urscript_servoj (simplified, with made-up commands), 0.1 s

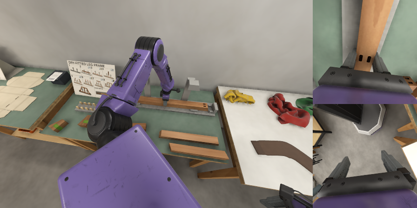R joints 138 65 34 127 87 100 -93, 322 -264 244, -37 4 -93, 88 34 -34, 94. L joints 117 26 -7 89 -4 -30 125, 479 427 56, 0 -1 -100, -72 -69 0, 47. Torso joints 763. Base. Head 52 54. Camera 94 58 750, 36 46 -81, 79 -62 0
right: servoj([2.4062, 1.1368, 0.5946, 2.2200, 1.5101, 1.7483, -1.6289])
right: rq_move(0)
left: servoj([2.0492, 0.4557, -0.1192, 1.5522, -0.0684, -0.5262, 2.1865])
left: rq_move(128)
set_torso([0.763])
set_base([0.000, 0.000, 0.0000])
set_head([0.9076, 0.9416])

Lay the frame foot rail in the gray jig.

right: servoj([2.4053, 1.1355, 0.5951, 2.2183, 1.5112, 1.7481, -1.6299])
left: servoj([2.0494, 0.4511, -0.1220, 1.5494, -0.0640, -0.5398, 2.1929])
left: rq_move(156)
